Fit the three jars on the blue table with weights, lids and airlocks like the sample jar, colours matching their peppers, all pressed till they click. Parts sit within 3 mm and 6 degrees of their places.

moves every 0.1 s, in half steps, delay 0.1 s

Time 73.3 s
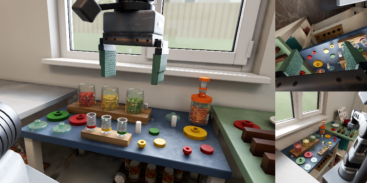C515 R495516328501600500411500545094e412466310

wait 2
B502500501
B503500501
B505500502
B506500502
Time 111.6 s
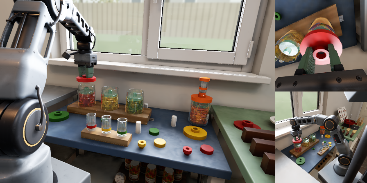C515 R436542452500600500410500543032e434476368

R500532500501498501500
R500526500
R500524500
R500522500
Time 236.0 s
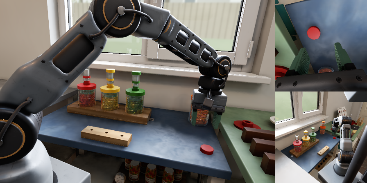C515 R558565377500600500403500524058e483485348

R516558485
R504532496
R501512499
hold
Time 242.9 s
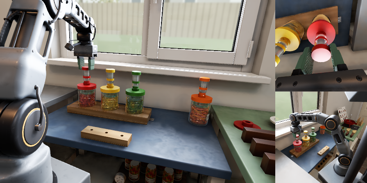C515 R437531452500600502403500524040e435475367

R500530500496500501510
R501516501496500501504
R501502501497500500510
R500500500497500500500
hold
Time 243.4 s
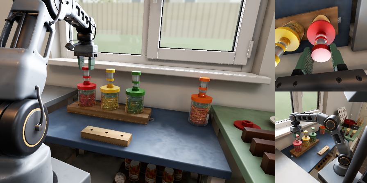C515 R437531452500600501403500524042e435475367

hold
R500498500
hold
R500496500500500500540
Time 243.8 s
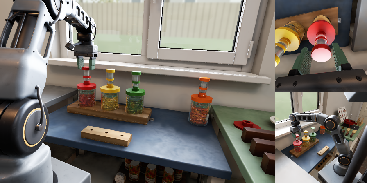C515 R437531452500600500403500524050e435476367

R501480499500500500540
R500464494500500500535
R500454473
R500452446
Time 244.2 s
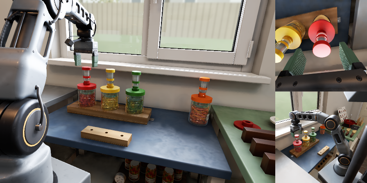C515 R437526451500600500403500524081e435475367

R499454419
R497462405
R497466402
R498468407
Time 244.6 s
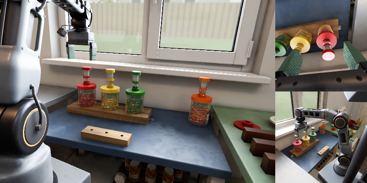C515 R436518434500600500403500524094e434468352

R499474422
R500484443
R498492472
hold
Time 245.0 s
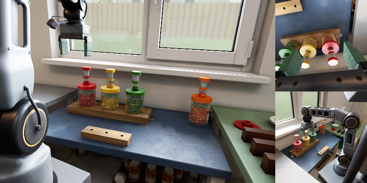C515 R436513420500600500403500524094e434465336

R500500500
hold
hold
hold
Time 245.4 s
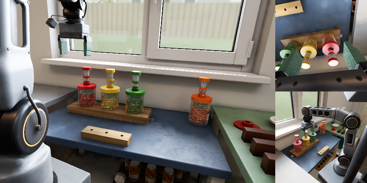C515 R436513419500600500403500524094e434464335

hold
hold
hold
hold
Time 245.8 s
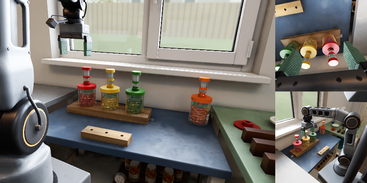C515 R436513420500600500403500524094e434464335

hold
hold
hold
hold
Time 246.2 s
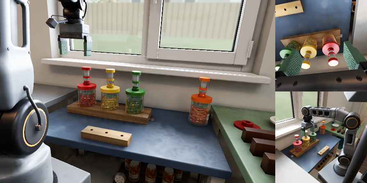C515 R436513420500600500403500524094e434464335

done
